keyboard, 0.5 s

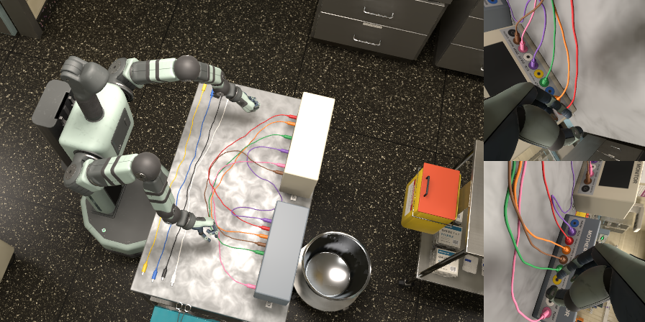R -65 1927 484, 37 70 -61, 86 -1 52, 8, tips 13 25 104, 13 55 106, 5 37 62, -8 34 55. L 105 1930 1065, 60 60 53, -47 -27 84, 9, tips 13 -24 104, 13 -54 105, 5 -37 61, -8 -34 55. Base. Camera 2026, 2 92 38, 100 -2 0

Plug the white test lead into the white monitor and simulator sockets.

R> a96 f20 s66 e29 x1 L> a78 f13 w29 k9 q28 l5 middle 0 0 1
